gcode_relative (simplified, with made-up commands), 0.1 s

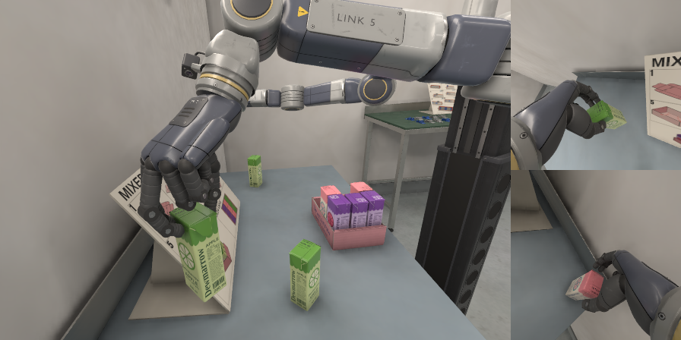R 604 -596 998, 0 0 -100, 99 17 0, 70, tips 15 4 125, 24 89 126, 6 89 126, -10 41 66, -21 39 59. L 739 123 1142, 0 0 -100, -92 -39 0, 34, tips 14 -21 124, 24 -70 125, 6 -70 125, -11 -43 56, -22 -41 51. Base. Camera 754 389 1293, -34 -87 -37, -92 39 -7

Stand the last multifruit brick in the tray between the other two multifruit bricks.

T1 G91 G1 X0.0 Y0.0 Z0.0 A0.0 B0.0 C0.0 S60.5
T1 M100 (thumb) -0.1 7.6 0.0
T1 M100 (index) 0.0 -8.2 0.0
T1 M100 (middle) 0.0 -8.2 0.0
T2 G91 G1 X0.0 Y0.0 Z0.0 A0.0 B0.0 C0.0 S19.5
